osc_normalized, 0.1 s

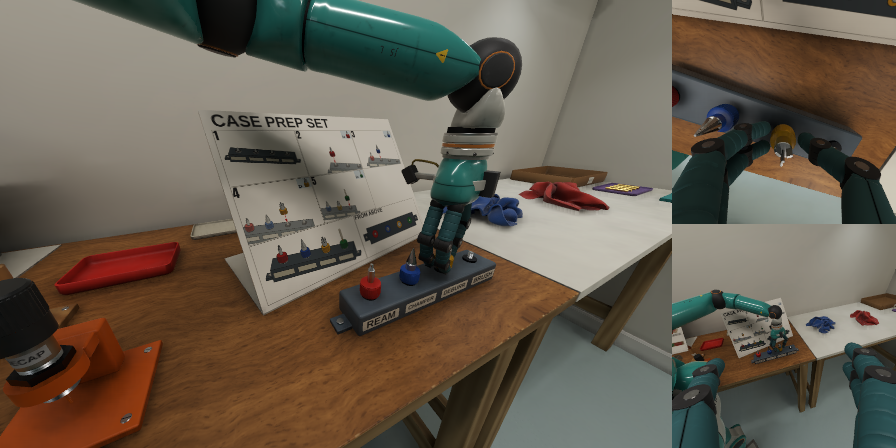R 276 -248 430, 57 74 -35, 78 -62 -3, 126, tips 0 -75 146, 12 74 147, -12 74 147. L 517 130 60, 1 0 -100, 99 -11 1, 29, tips 0 24 145, 12 -22 146, -12 -23 147. Head 41 22. Camera 179 60 237, 70 60 -38, 65 -76 0

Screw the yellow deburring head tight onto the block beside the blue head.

[0.000, 0.000, 0.000, 0.000, 0.000, 0.000, -1.00, 0.000, 0.000, 0.000, 0.000, 0.000, 0.000, 0.000, 0.000, 0.000, 0.000, 0.000, 0.000, -0.002, -0.001, 0.327, 0.54, 0.000, 0.000, 0.000, 0.000, 0.000, 0.000, 0.000, 0.000, 0.000, 0.000, 0.000]
